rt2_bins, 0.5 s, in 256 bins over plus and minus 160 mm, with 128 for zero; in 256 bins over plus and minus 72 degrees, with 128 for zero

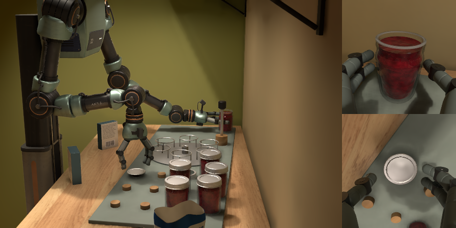R 300 -226 62, -1 0 -100, 79 61 -1, 73, tips 0 -45 145, 12 45 147, -12 44 146. L 634 388 68, 99 8 -13, 9 -100 0, 79, tips 0 48 145, 12 -47 147, -12 -47 147. Base. Camera 541 -1708 587, -8 97 -23, 100 8 -1

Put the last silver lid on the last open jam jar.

0 128 128 125 128 128 130 108 128 128 128 128 128 128 128 128 128 128 128 128 128 128 128 99 128 126 127 128 130 128 128 130 128 128 128 128
